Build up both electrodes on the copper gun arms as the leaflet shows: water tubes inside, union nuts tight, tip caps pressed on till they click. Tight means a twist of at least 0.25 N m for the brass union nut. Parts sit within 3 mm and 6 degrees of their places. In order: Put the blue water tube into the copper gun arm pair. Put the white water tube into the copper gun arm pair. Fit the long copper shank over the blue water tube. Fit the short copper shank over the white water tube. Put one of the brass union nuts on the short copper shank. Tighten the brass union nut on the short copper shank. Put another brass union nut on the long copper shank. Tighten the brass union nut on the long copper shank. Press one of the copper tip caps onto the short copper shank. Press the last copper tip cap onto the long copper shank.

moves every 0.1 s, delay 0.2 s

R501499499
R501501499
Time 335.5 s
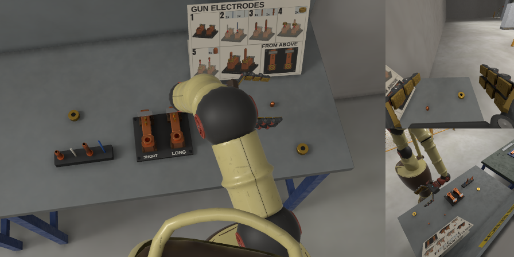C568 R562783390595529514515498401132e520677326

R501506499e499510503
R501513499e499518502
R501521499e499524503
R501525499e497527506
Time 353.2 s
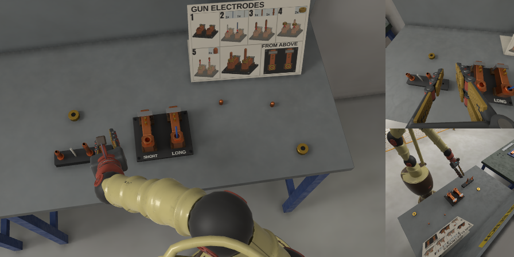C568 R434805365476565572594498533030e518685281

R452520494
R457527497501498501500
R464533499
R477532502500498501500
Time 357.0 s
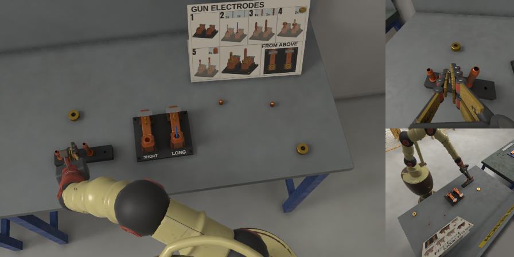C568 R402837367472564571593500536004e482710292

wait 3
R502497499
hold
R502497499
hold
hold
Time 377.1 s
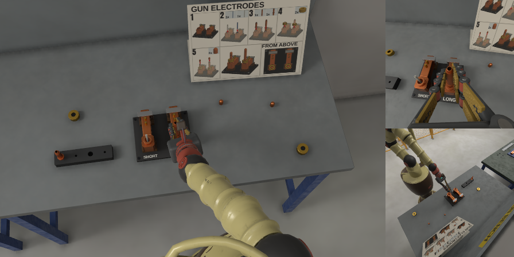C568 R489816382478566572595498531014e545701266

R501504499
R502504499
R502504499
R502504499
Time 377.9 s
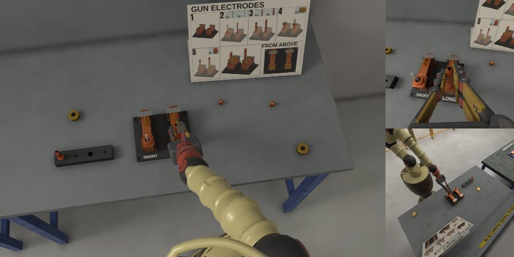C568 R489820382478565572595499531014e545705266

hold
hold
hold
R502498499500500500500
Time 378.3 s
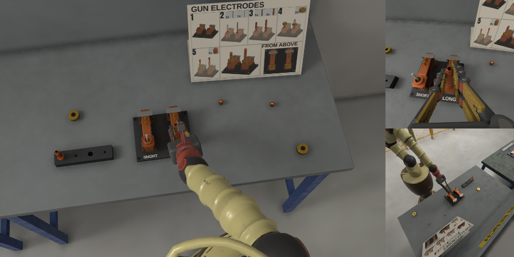C568 R489820382478566572595498531014e545704267

hold
hold
hold
R501498499500500500519
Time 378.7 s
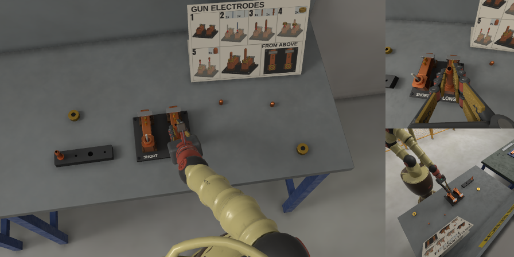C568 R489820382478566572595499531014e545704267

hold
hold
hold
hold
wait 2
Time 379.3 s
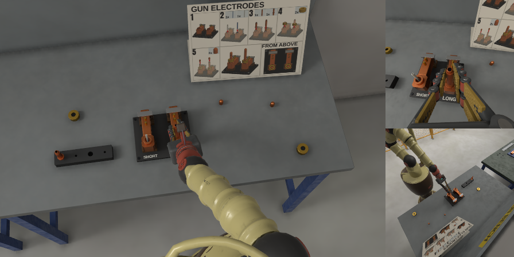C568 R489820382478566572595498531020e545704267

hold
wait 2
R503491496501500500504
R504482492
R503471489
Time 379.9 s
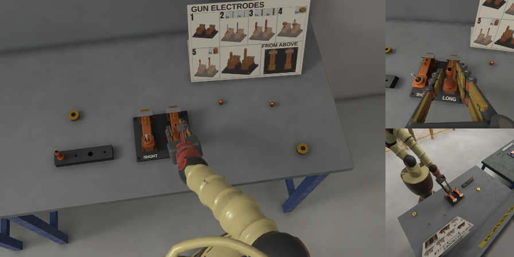C568 R489820382478566572595498531034e545704267

R499466488
R483465488500498501500
R467469488499497501500
R454479488499497500500
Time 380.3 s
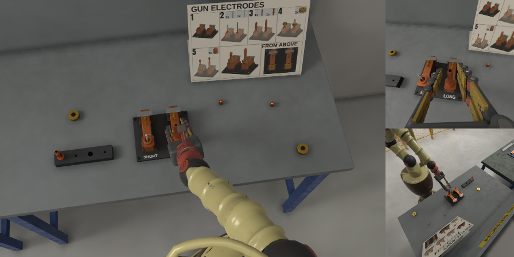C568 R490810378478565573595498531038e548696263

R448489488500497500500
R445497488500497500500
R445500487500496501500
R446504488500496501500
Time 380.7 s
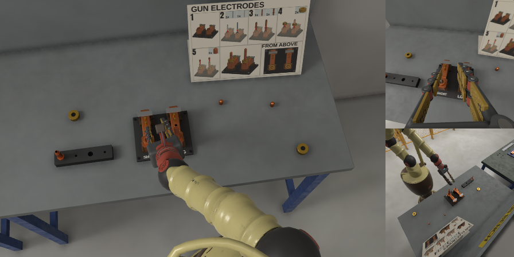C568 R473801373475565572594499534038e544686268

R447506489501496501500
R447508490501496501500
R448510490500496502500
R448513491500496502500
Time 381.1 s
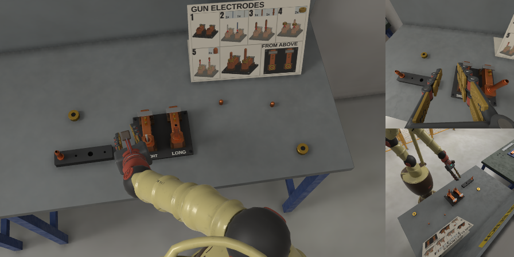C568 R450803368472565571592498538038e532687275

R449514492500496501500
R449516492500496501500
R449517492500496502500
R451520493500496502500
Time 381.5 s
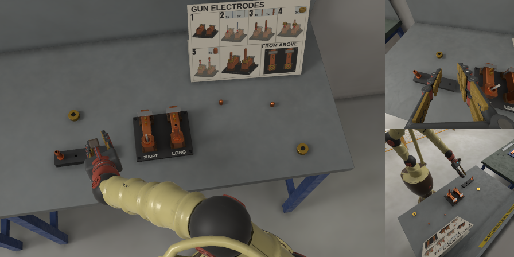C568 R427809364469565570591499542038e516692281

R452522494500496501500
R455526496500496501500
R459529498501496501500
R472528501
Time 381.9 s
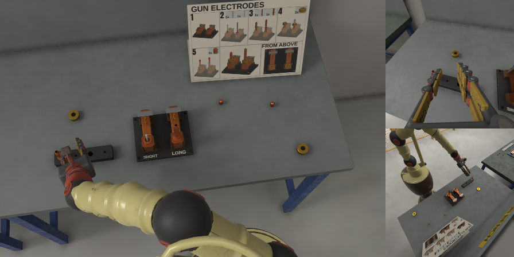C568 R406818361465565568589499546038e499700285

R485522503500497502500
R496511502
R502503501
R502498500
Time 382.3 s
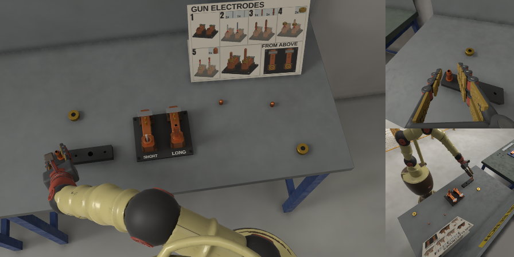C568 R392829361462564567587499549038e487710288

hold
hold
hold
hold
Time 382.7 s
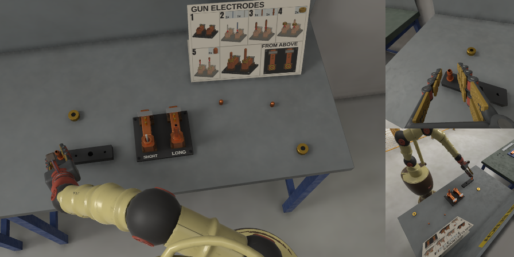C568 R392830361461564567586500550038e487711288

R502498500
hold
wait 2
R500506502
R498513505
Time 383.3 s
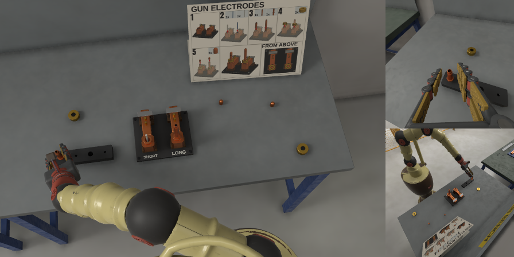C568 R392831361461564566586500550038e487711288

R497519508
R496517508
R498514506
R500509504
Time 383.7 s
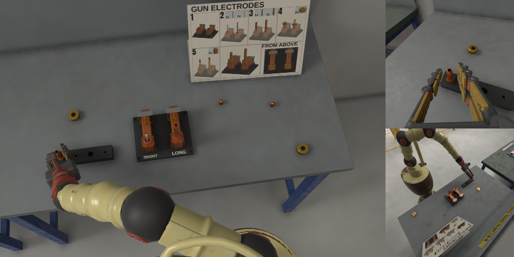C568 R391837364461564566586500550038e484715290

R501503502
hold
hold
hold
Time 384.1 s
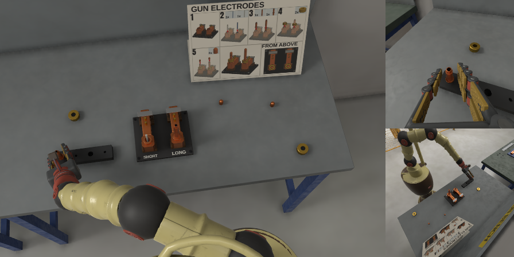C568 R390841365461564566586500550038e482719292

hold
hold
hold
R502497499
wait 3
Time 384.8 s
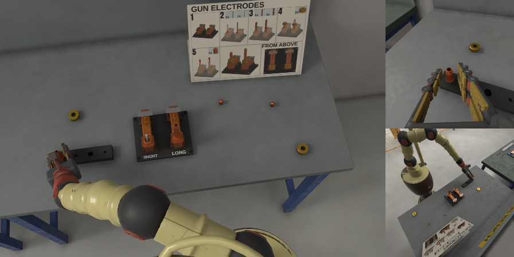C568 R390841365461564566586500550038e482719292

R501498499500500500470
hold
hold
hold
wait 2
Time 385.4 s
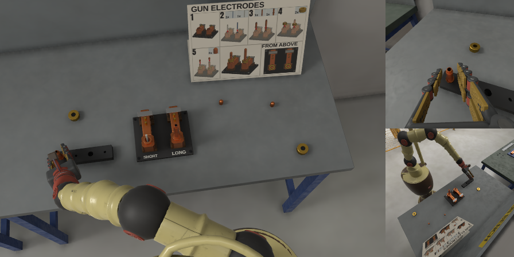C568 R390841365461564566586500550034e482719292

hold
hold
hold
hold
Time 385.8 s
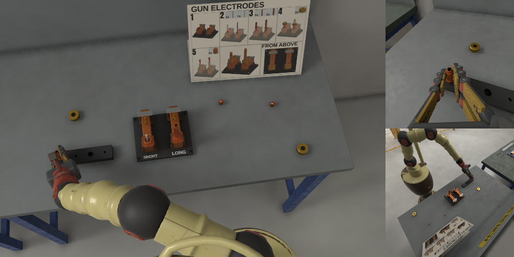C568 R390841365461564566586500550015e482719292

hold
hold
R501488500
R502477500
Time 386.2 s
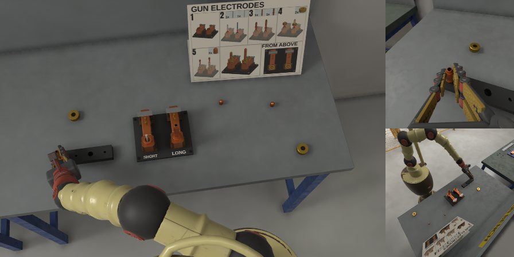C568 R390841365461564566586500550015e482719292

R504467500
R509464501
R522463504500501500500
R535465506
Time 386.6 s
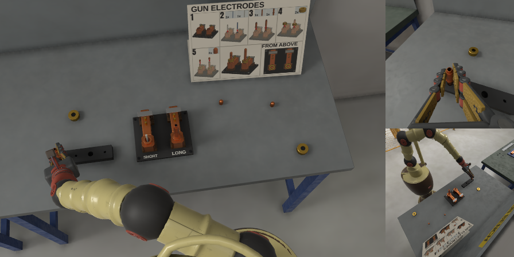C568 R390834365461564566586501550015e485714291

R544468508500501499500
R549472509
R550475509500502499500
R550477509
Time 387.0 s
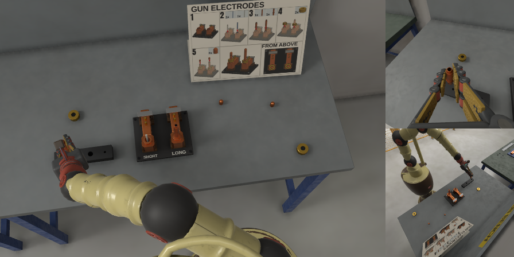C568 R402820368461564567587500550015e497703289

R550478509501502500500
R551480509
R552482509500502499500
R553482510
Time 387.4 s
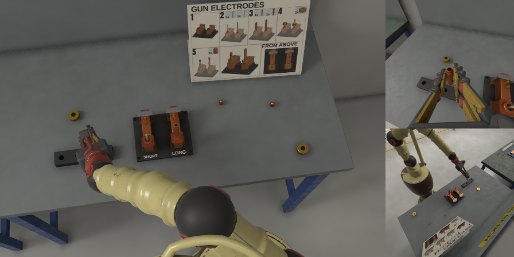C568 R423810372462564567587500548015e514695285

R553484510
R554487510500502500500
R553493509
R549499509
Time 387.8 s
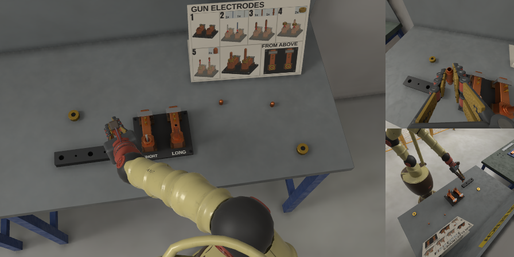C568 R444804376463564568588500547015e529690279

R534509506500501499500
R517515503
R505513500
hold
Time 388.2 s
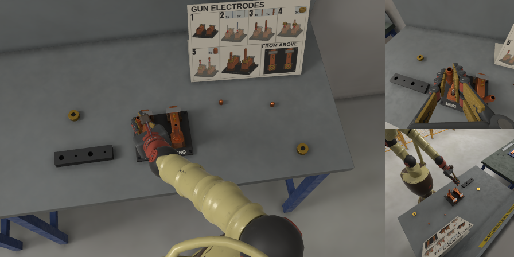C568 R462803380464564568589500546015e540693272

hold
hold
hold
hold
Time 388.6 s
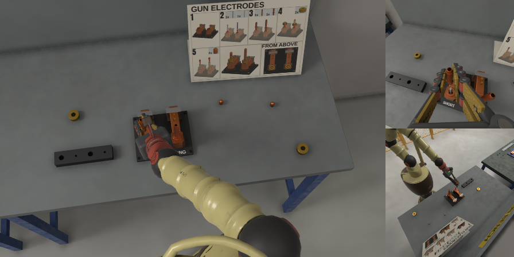C568 R463807380465564568589499546015e539695273

R502499499
R503500497
R504501495
R504501494
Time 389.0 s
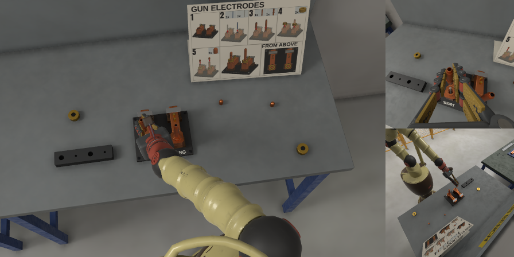C568 R464807380465564568589499546015e540695273

R504500495
R503500495501500500500
R503502496
R502503497
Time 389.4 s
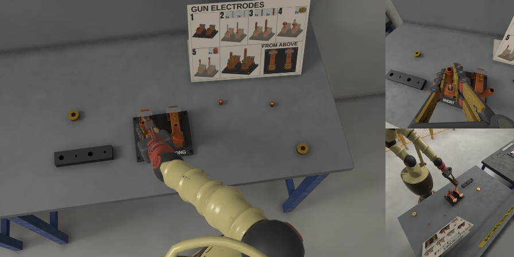C568 R465808378465564568589499546015e541696271

R502503499
R501504500
R502505499
R502504499
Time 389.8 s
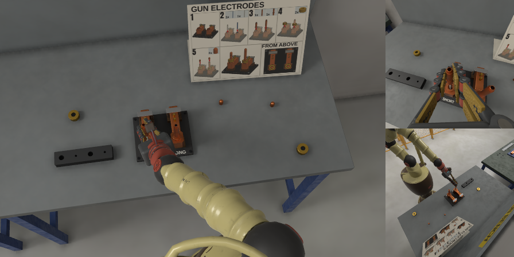C568 R465810377465564569589499546015e541697271

R502504499
R501504500
R501504499
R502504499
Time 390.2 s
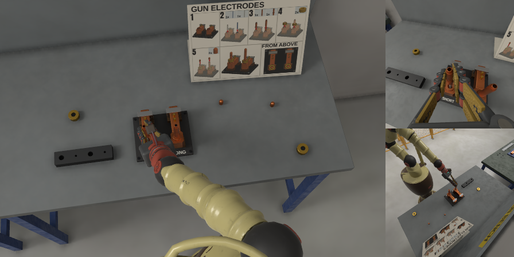C568 R465813377465564569589499546015e541699271

R502503499
R502504499
R501504500
R501504500
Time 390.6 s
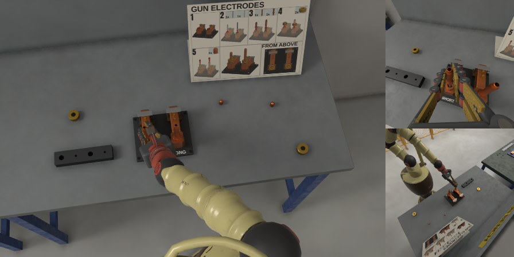C568 R465815377465564569589499546015e541701271

R502504499
R502504499
R502504499
R501504499
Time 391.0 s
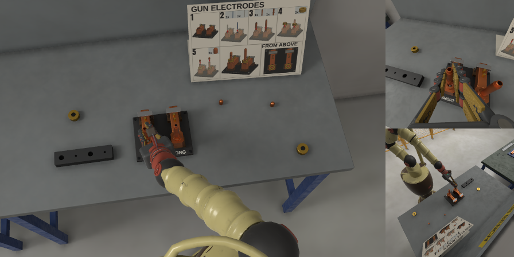C568 R465818377465564569589499546015e540703272

R501504499
R502505499
R502504500
R502503500
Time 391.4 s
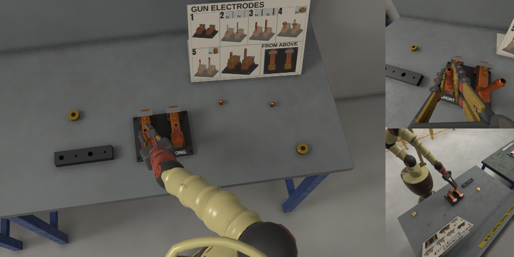C568 R465821377465564569589499546015e540705272

R502504500
R502504500
R501505500
R501504500
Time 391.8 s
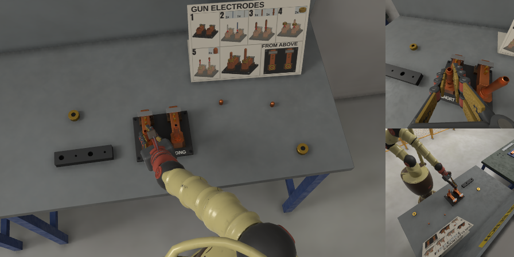C568 R465822377465564569589499546015e540707272

R502504500e496503504
R502506500e496504504
R501507500e496504505
R502505500e496502504
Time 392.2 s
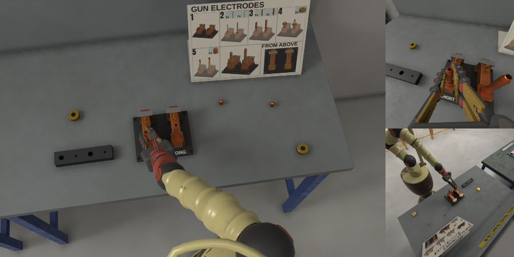C568 R465824377465564569589499546015e539709273

R502503499
R502502500
hold
hold
